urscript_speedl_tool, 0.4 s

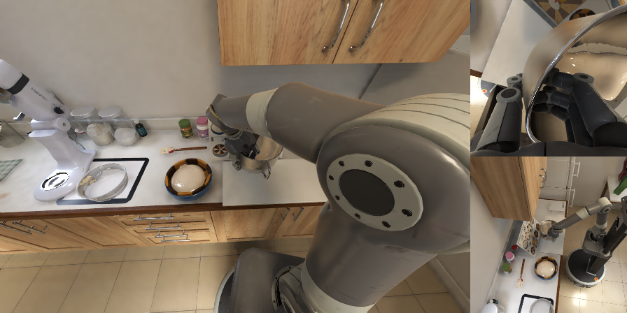R 53 507 465, 31 93 21, 77 -37 51, 11, tips 0 -57 187, 30 -23 140, 0 -23 133, -30 -21 145. Base. Head 11 47. Camera 695, 0 73 68, 100 0 0

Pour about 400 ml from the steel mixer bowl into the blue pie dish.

speedl(in_tool([-0.111, 0.201, 0.094, -0.06, 0.06, -0.15]), a=5)
rq_move(255)
set_thumb([0.000, 0.000, 0.000])
set_index([0.000, 0.000, 0.000])
set_middle([0.000, 0.000, 0.000])
set_ring([0.000, 0.000, 0.000])
set_base([0.000, 0.000, 0.000])
set_head([0.00, 0.00])
